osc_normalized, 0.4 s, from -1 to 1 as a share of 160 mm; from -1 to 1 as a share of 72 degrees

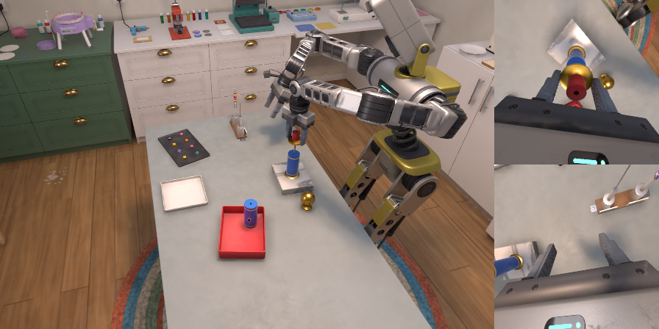R 441 -280 984, 43 -2 -90, -5 -100 0, 76. L 430 -29 1007, 0 0 -100, -47 88 0, 55. Base. Camera 906 973 1787, -21 -74 -64, -96 28 0

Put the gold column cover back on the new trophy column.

[0.000, 0.000, 0.000, 0.000, 0.000, 0.000, -0.39, 0.004, 0.001, -0.054, 0.000, 0.000, 0.000, 0.18, 0.000, 0.000, 0.000]
